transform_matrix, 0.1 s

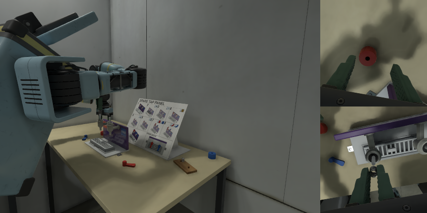R 478 -19 225, 1 -1 -100, -39 -92 0, 13. L 643 83 72, 0 0 -100, 0 -100 0, 60. Base. Camera -307 -712 376, 92 36 -14, 37 -93 1
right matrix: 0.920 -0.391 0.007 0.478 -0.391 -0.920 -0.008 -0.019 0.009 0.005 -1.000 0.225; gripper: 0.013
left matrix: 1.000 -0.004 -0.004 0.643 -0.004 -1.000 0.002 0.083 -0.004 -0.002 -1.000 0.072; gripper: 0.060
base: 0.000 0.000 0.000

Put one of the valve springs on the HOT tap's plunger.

right matrix: 0.920 -0.392 0.006 0.478 -0.392 -0.920 -0.008 -0.019 0.009 0.005 -1.000 0.224; gripper: 0.008
